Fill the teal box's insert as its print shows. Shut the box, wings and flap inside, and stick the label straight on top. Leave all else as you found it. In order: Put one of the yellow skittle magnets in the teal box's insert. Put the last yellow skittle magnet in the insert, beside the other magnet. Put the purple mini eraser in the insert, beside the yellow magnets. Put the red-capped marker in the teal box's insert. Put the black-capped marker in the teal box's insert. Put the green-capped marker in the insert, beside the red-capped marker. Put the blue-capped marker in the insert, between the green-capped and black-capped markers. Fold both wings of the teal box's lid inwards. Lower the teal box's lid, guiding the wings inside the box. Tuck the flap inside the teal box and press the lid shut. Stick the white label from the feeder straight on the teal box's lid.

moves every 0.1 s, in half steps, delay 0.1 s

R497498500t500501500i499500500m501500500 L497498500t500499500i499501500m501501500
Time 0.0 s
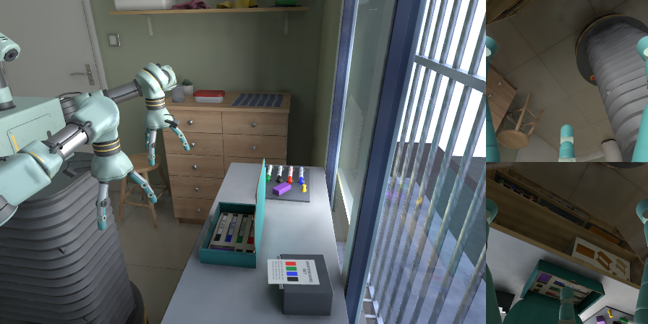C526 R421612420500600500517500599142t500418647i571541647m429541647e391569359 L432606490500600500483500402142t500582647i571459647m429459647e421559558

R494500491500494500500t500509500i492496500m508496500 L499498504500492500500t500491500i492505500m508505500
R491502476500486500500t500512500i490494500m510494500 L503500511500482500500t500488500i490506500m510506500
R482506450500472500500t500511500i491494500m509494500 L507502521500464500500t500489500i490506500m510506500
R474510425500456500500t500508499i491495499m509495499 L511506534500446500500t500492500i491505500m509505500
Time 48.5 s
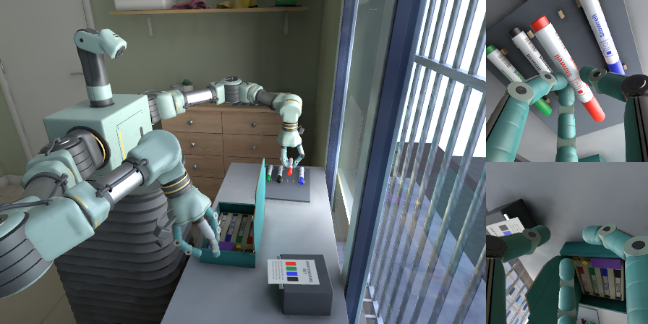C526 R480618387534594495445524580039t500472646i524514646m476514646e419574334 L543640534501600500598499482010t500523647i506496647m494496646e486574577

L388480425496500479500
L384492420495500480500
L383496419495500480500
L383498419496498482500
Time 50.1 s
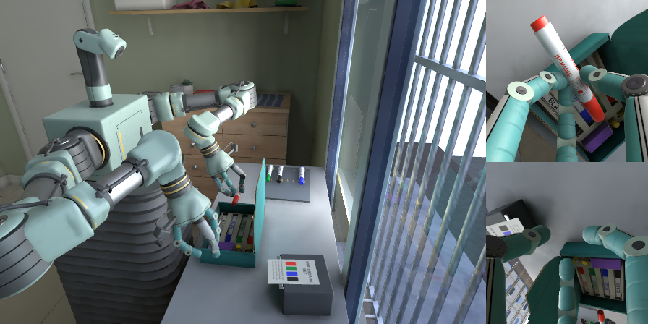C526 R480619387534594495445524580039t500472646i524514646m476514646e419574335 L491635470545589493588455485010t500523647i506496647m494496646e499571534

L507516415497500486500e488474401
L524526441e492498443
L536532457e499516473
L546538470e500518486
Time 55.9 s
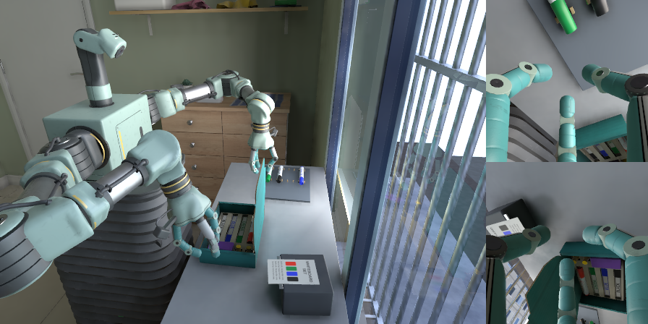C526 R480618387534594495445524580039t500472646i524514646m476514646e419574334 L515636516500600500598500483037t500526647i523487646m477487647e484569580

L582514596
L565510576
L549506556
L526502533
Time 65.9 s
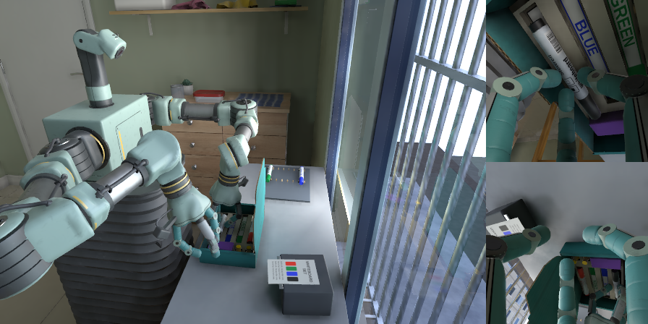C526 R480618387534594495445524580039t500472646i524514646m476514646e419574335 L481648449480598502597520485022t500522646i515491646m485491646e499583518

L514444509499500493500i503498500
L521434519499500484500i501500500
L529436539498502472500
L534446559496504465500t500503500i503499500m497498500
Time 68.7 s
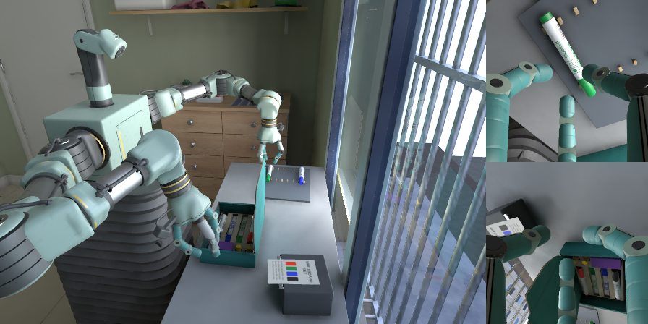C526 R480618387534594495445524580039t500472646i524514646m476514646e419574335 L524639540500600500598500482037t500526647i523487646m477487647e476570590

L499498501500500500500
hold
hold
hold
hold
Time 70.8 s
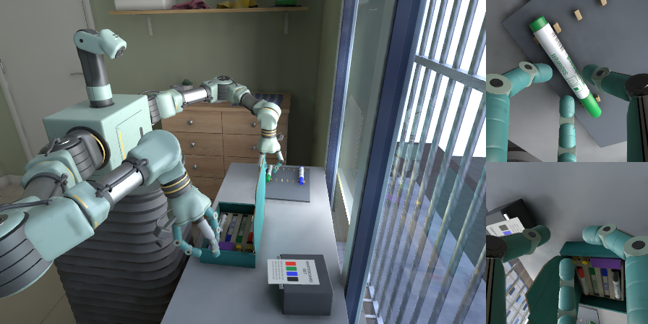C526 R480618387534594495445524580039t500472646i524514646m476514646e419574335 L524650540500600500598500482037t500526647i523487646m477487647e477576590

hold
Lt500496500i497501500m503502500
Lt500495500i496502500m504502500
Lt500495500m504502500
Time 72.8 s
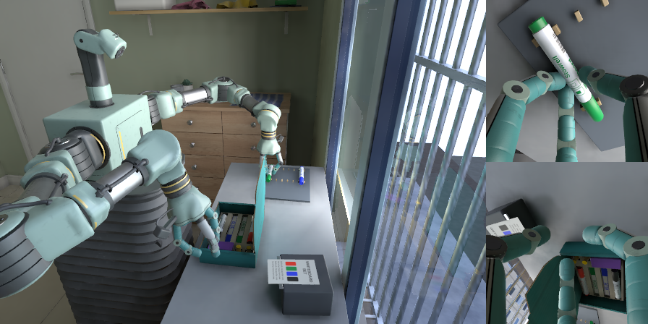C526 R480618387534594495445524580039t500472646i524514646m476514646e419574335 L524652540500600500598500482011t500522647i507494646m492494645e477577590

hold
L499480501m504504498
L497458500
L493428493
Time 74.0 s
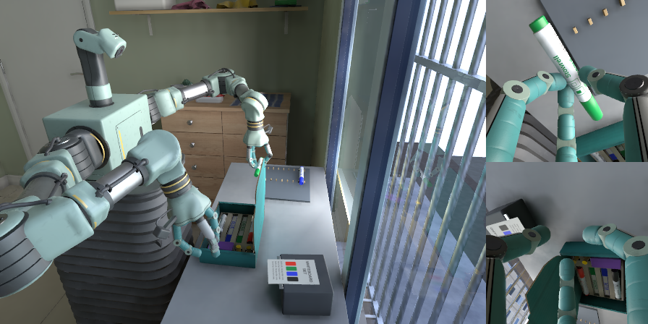C526 R480618387534594495445524580039t500472646i524514646m476514646e419574335 L512635522504600500598496482010t500522647i507495645m493495645e480568584

L426498377497498494500
L437498372499498496500
L444498368499498496500
L457498363497500494500
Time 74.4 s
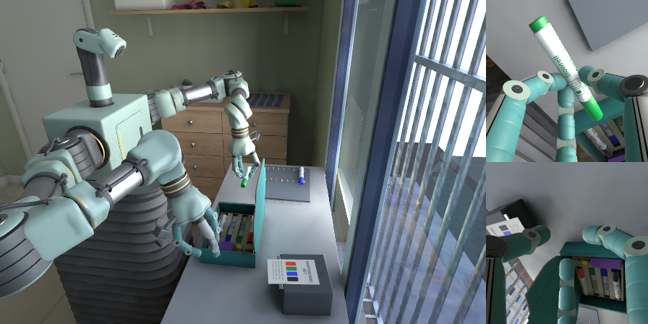C526 R480618387534594495445524580039t500472646i524514646m476514646e419574335 L499635503507600499598493482010t500522647i507495645m493495645e489568570

L466498361497500494500
L473496360497500494500
L474498361497498494500
L480500370499498493500
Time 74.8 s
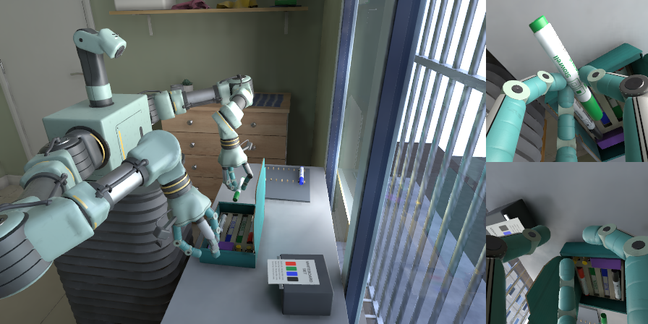C526 R480618387534594495445524580039t500472646i524514646m476514646e419574335 L492635478510599499598490483010t500522647i507495645m493495645e497568547

L484506382
L496516404497500494500
L507530427
L519542451
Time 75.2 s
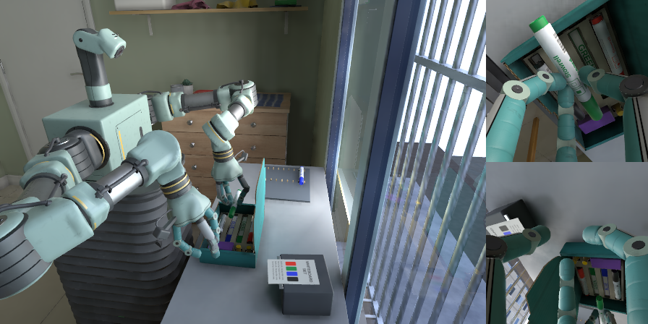C526 R480619387534594495445524580039t500472646i524514646m476514646e419574335 L490636458513599499598487484010t500522647i507495645m493495645e499569526

L526550466
L527550476
L524542485
L516526490
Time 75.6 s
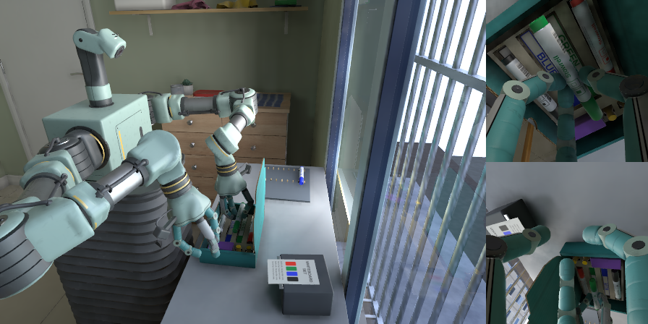C526 R480618387534594495445524580039t500472646i524514646m476514646e419573335 L494644450514599498598486484010t500522647i507495645m493495645e499575520

hold
L501504501
hold
hold
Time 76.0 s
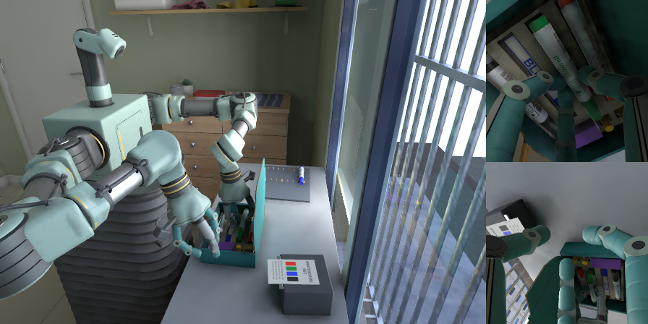C526 R480618387534594495445524580039t500472646i524514646m476514646e419574335 L496647449514599498598486484010t500522647i507495645m493495645e499577519

hold
hold
hold
L497496503
L499496504
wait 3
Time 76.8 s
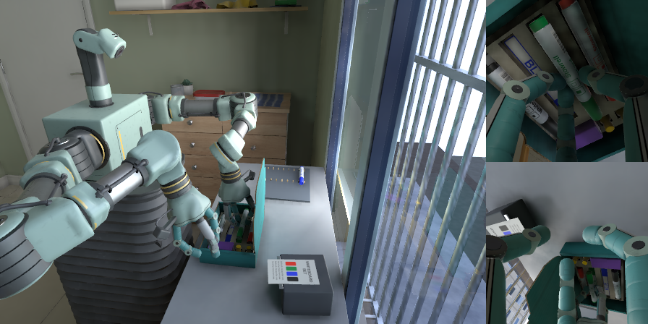C526 R480618387534594495445524580039t500472646i524514646m476514646e419574335 L496648449514599497598486484010t500522647i507495645m493495645e500577519

hold
L494500503
L491504503497498500500
L491508503
L494510503
L497510503
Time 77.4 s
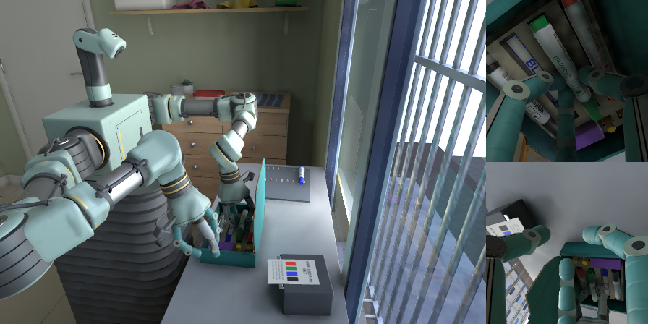C526 R480618387534594495445524580039t500472646i524514646m476514646e419574335 L495648449514599497598486484010t500522647i507495645m493495645e500578519

Li496503498m504504497
L499502501
hold
hold
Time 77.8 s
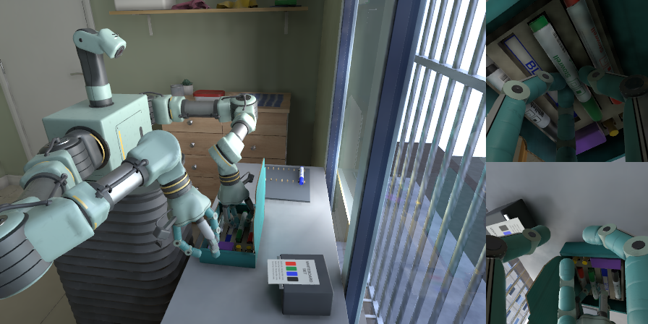C526 R480618387534594495445524580039t500472646i524514646m476514646e419574335 L495650449514599496598486485010t500522647i507495645m493495645e500579519

Lt500496499i498502499m502503499
L499496501t500499500i500501500m501500500
Lt500501500i501499500m499499500
L497492503t500503500i503499500m498499500
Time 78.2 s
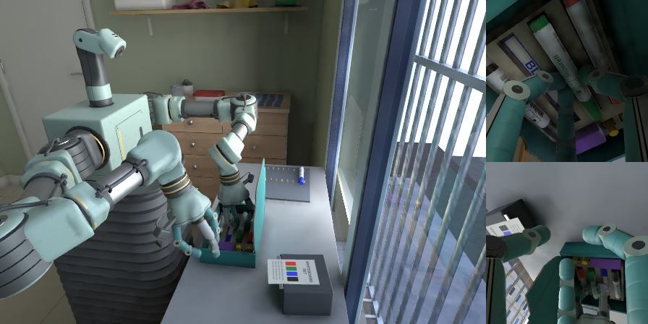C526 R480618387534594495445524580039t500472646i524514646m476514646e419574335 L495650449514599496598486485011t500523648i507494646m493494646e500579519

L494478503t500504500i504498500m496498500
L491462503499500501500t500493499i502500501m497501501
L483450491493500504500t500490499m498501501
L475450477483502508500t500494497i496504498m503504498
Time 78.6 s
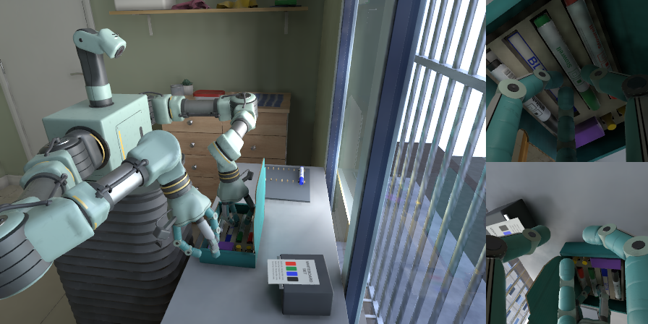C526 R480618387534594495445524580039t500472646i524514646m476514646e419574335 L494647449514599496598486485015t500522647i511493646m490493646e500578520

L464460460471502514500t500497500i500501500m500500501
L457474447464504518500t500496500
L452482438460504522500t500497501m499499501
L450488434457504522500t500495500
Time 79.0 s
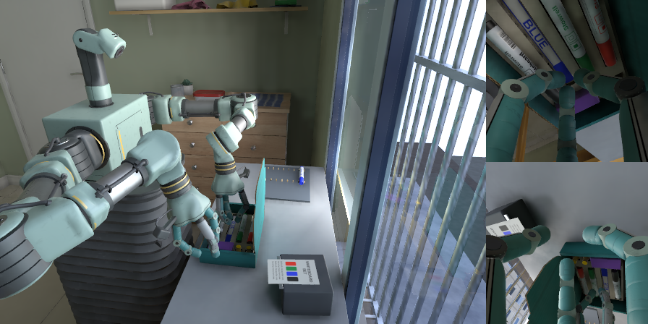C526 R480618387534594495445524580039t500472646i524514646m476514646e419574335 L489641442506598481598491485010t500516646i510494646m490494647e500579521

L454494438460504519500t500498499i497502499m503502498
L461502446466504516500t500496497i493504496m507504496
L468512458477504511500t500499499i498501499m501501499
L476522470487502507500t500497499i496502498m504502498
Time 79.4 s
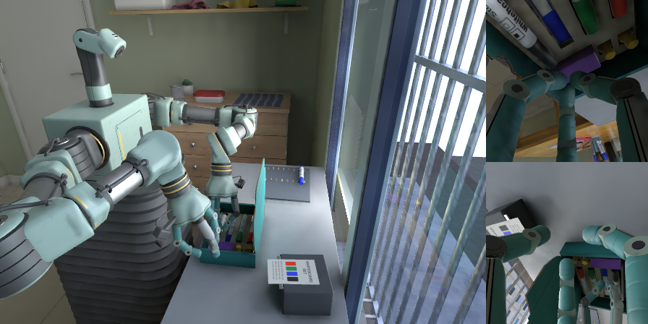C526 R480618387534594495445524580039t500472646i524514646m476514646e419574335 L482640433496593463599498484004t500512645i508496645m492496645e500590523

L485518481t500497499i496502498m504502498
Lt500497499i496502498m504502498
hold
Lt500500501i499499500m501500500
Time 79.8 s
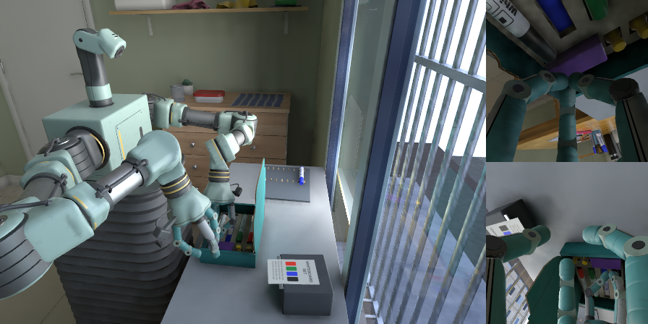C526 R480619387534594495445524580039t500472646i524514646m476514646e419574335 L479643428493591458599500483000t500510644i507497645m494497644e499595521

hold
Lt500502502i503497502m496497502
L499504504
L497512508i503498501
L498518510m499499501
L498520510
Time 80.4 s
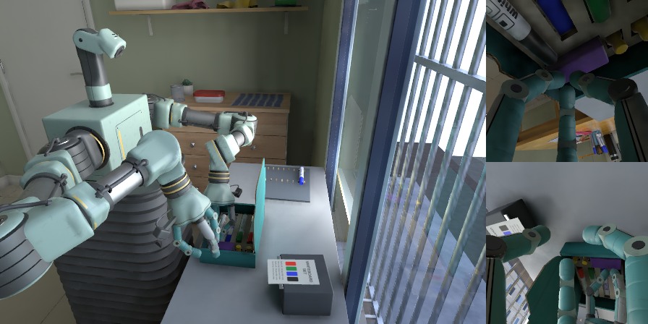C526 R480618387534594495445524580039t500472646i524514646m476514646e419574335 L479644429493591458599500483007t500512647i509494646m490494646e499596521

L498514510
L497508511
L498504513i501500501
L497504514
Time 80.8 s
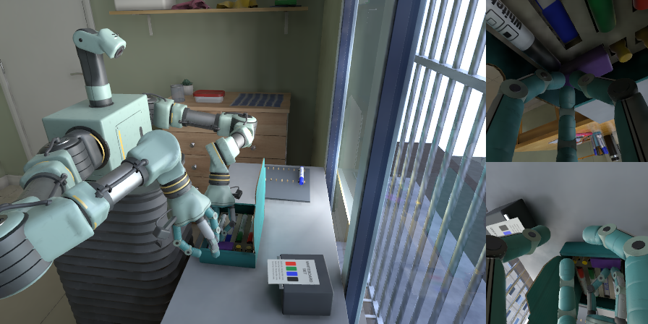C526 R480618387534594495445524580039t500472646i524514646m476514646e419574335 L479646430493590458599499483007t500511646i509494646m490494647e499597523

L498502516
L500498514i502500501
L501488513
L503474509
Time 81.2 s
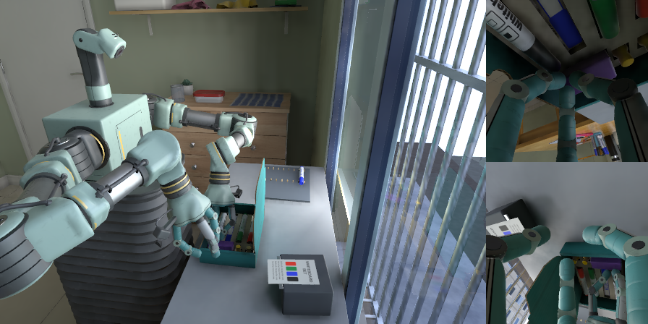C526 R480619387534594495445524580039t500472646i524514646m476514646e419574335 L480646432493591458599500483007t500512647i509495646m490494647e499598525

L503468506
hold
hold
Li499500500
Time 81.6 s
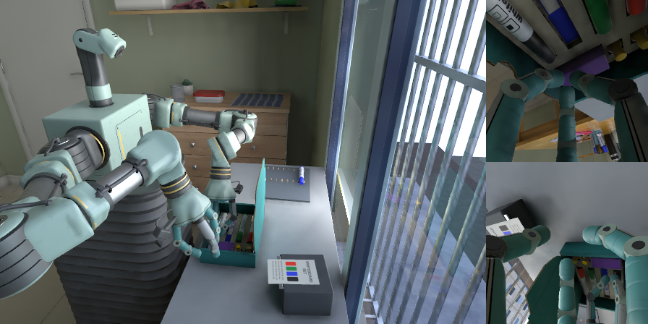C526 R480618387534594495445524580039t500472646i524514646m476514646e419574335 L480643432493591458599500483007t500512647i511494647m490494647e499595525

hold
hold
L500492508507500499500t500508500i507496500m493496500
L503486517514500497500t500515500i513492500m487493500
L509480530524500496500m488493500
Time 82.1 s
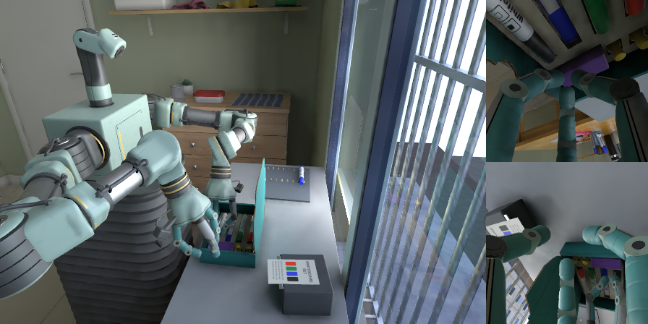C526 R480618387534594495445524580039t500472646i524514646m476514646e419574335 L480642433493591460599500483013t500515647i512493647m488493647e499595525

L512474541533500493500
L518470550540500492500
L519468557545500492500
L520468567545500492500
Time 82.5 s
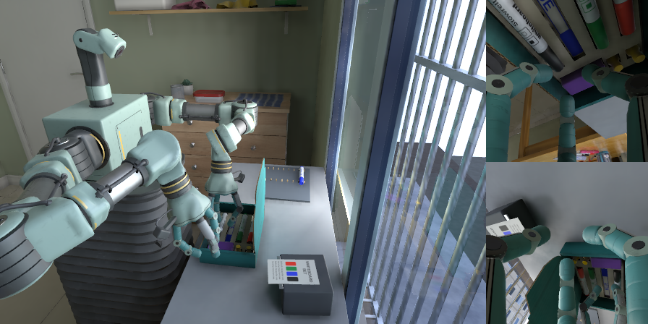C526 R480618387534594495445524580039t500472646i524514646m476514646e419574335 L483639440497597477599499483036t500527647i522487647m477487647e500585522

L523470581544500494500
L527474602531500495500
L529480619
L532484633
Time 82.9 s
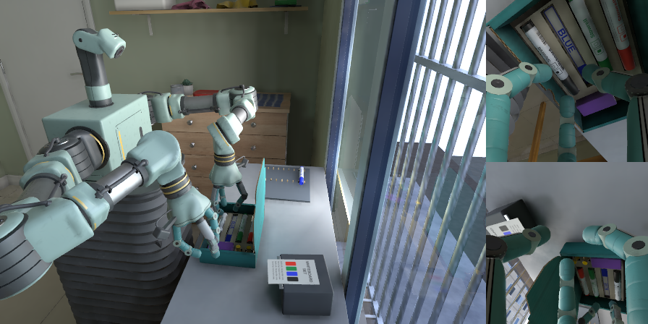C526 R480619387534594495445524580039t500472646i524514646m476514646e419574335 L487635453500600498599500483037t500527647i523487647m477487647e499572522

L530488641
L530490641
L533490638
L543492634
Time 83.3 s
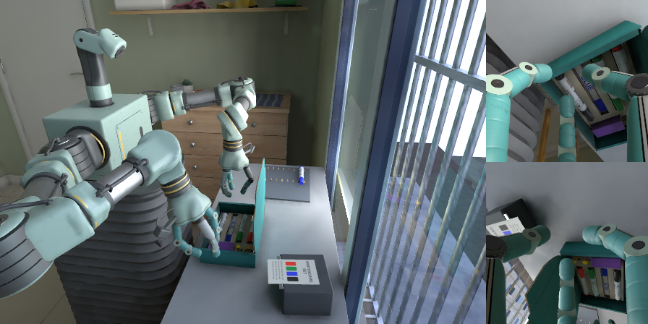C526 R480618387534594495445524580039t500472646i524514646m476514646e419574335 L492633475500600499599500483037t500527647i523487647m477487647e498569542

L554496628
L570500621
L584504610
L599506599
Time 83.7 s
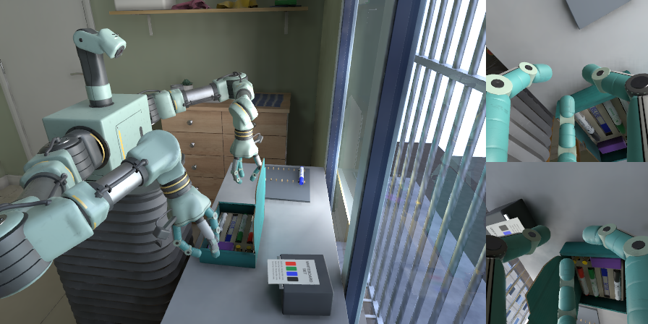C526 R480618387534594495445524580039t500472646i524514646m476514646e419574334 L502633495500600500599500483037t500527647i523487647m477487647e493568563

L607510588
L615512581
L616512577
L617512578
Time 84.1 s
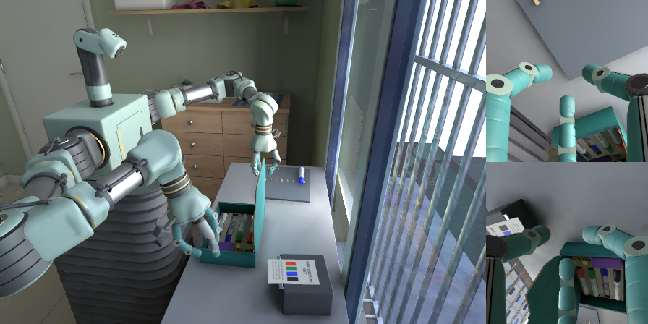C526 R480618387534594495445524580039t500472646i524514646m476514646e419574334 L519635509500600500599500483037t500527647i523487647m477487647e488568572

L616512577
L616512577
L615510575501502499500
L609510573
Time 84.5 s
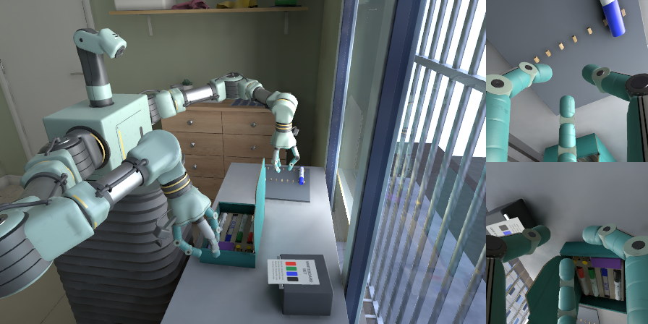C526 R480618387534594495445524580039t500472646i524514646m476514646e419574334 L538637521500600500599500483037t500527647i523487647m477487647e489570572

L598508567
L578506552
L554504539
L531500523
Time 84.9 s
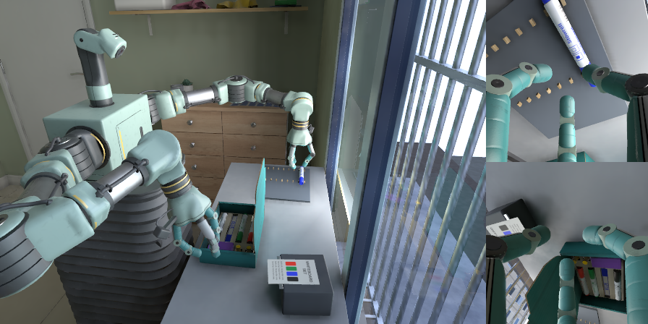C526 R480618387534594495445524580039t500472646i524514646m476514646e419574334 L554639532499600500598501482037t500527647i523487647m477487647e492572566

L514498512
hold
hold
hold
hold
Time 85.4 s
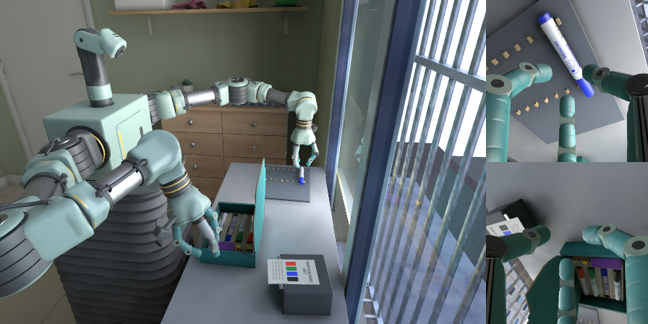C526 R480618387534594495445524580039t500472646i524514646m476514646e419574334 L557639534500600500598500482037t500527647i523487647m477487647e493572563

hold
L497498500
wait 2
L497510500
L496524501
L494540503
L494548503500502500500
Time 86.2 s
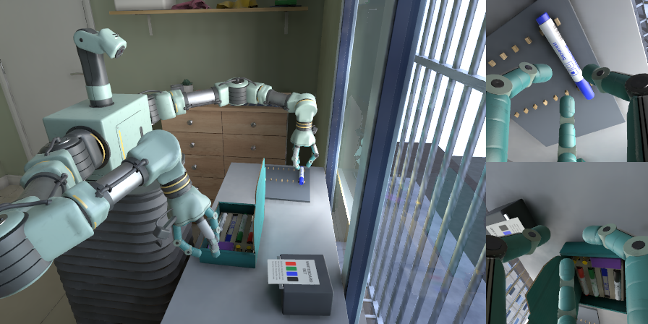C526 R480618387534594495445524580039t500472646i524514646m476514646e419574334 L557641533500600500598500482037t500527647i523487647m477487647e493573563

L496544504
L497538503
L497530503
L496524501
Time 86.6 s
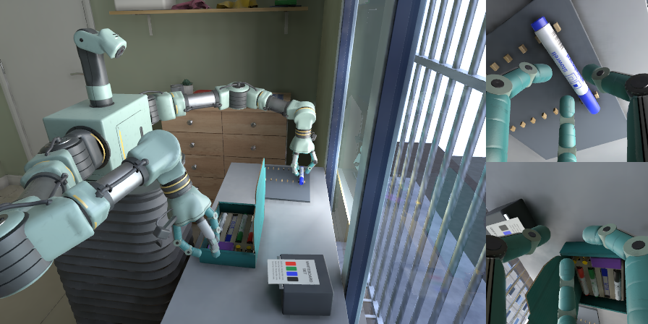C526 R480618387534594495445524580039t500472646i524514646m476514646e419574334 L557649534500600501598500481037t500527647i523487647m477487647e493577563

L497516500
hold
hold
Lt500496500i496503500m504502500
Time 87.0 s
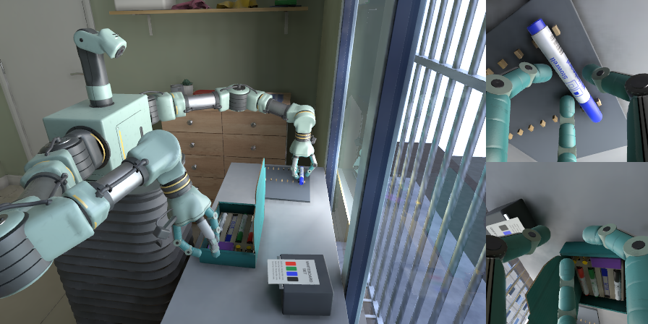C526 R480618387534594495445524580039t500472646i524514646m476514646e419574334 L557652534500600501598500481037t500527647i523487647m477487647e494580563

Lt500495500i495503500m505503500
Lt500495500
Lt500495500i495503500m505503500
Lt500495500i495503500m505503500
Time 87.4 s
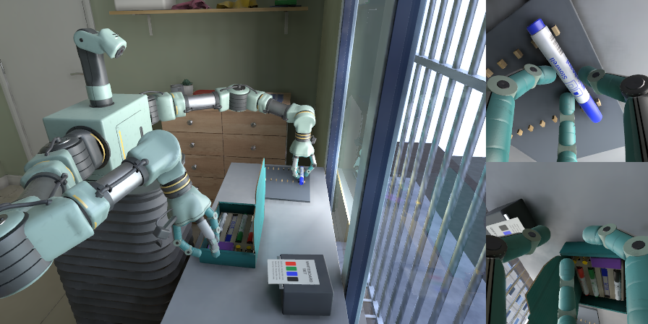C526 R480618387534594495445524580039t500472646i524514646m476514646e419574334 L557652534500600500598500481027t500522647i519489647m482489647e494580563

Lt500495500i495503500m505503500
Lt500500499i495503500m501501500
L496498501t500501499i494504499
Li494504499
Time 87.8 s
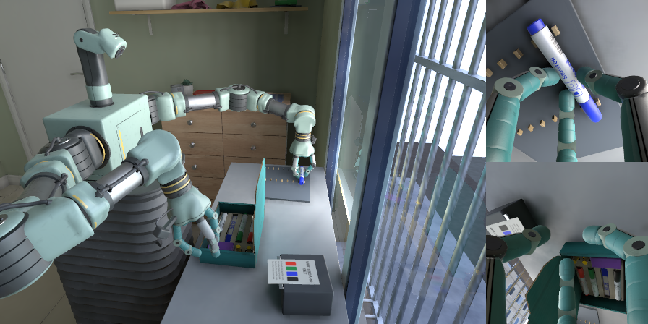C526 R480618387534594495445524580039t500472646i524514646m476514646e419574334 L557652534500600500598500481021t500521647i514491648m485491647e494580563

Lt500496499i497502498m504502498
Lt500492497i496504496m508505496
Lt500491497i496504496m509505496
Li496505497m505504497
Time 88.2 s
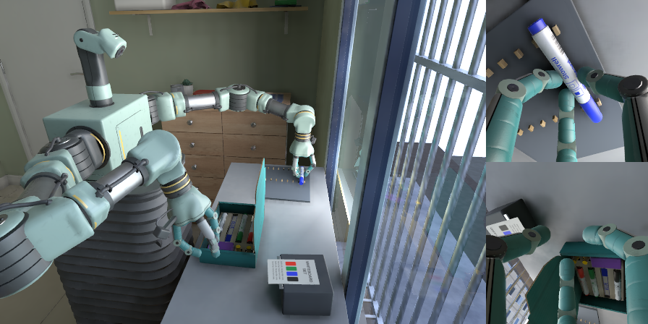C526 R480618387534594495445524580039t500472646i524514646m476514646e419574334 L557652534500600501598500481016t500521647i511492646m488492646e494580563

Lt500493498i495504498m504504498
hold
hold
hold
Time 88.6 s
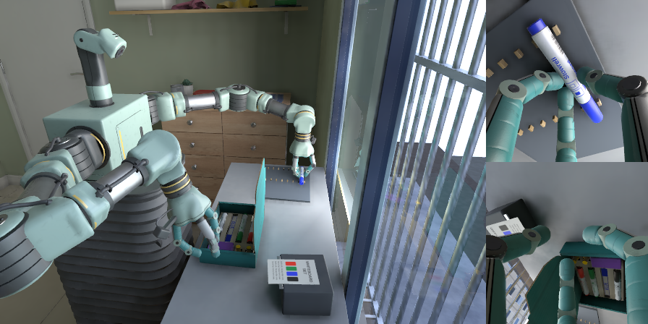C526 R480618387534594495445524580039t500472646i524514646m476514646e419574334 L557652534500600500598500481013t500520647i508492645m491493645e493580563

L499478501
L497456500
L487424496
L471406487
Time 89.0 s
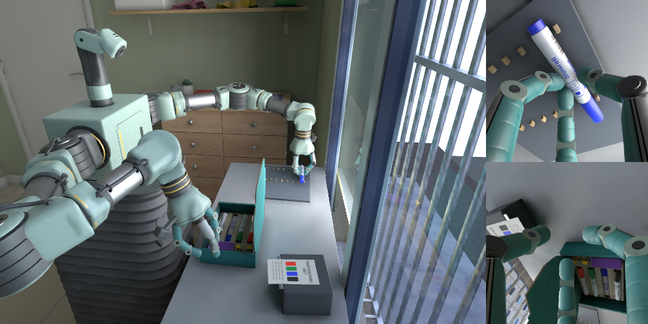C526 R480618387534594495445524580039t500472646i524514646m476514646e419574334 L557648534500600500598500481013t500520647i508493645m491493645e493578563

L438416468
L407440450
L384468437
L372486431
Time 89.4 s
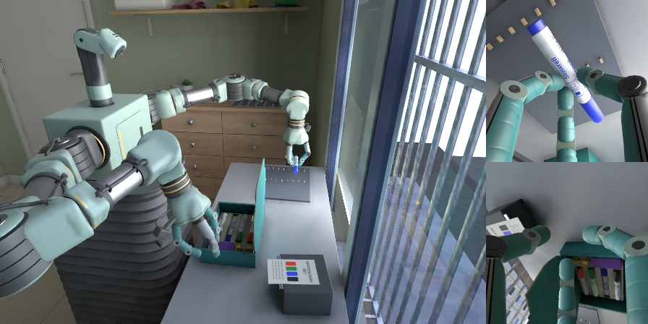C526 R480618387534594495445524580039t500472646i524514646m476514646e419574334 L547636528501600501598500481012t500520647i508493645m491493645e490570569

L370494428499498501500
L370498428
L370496428
L368496430
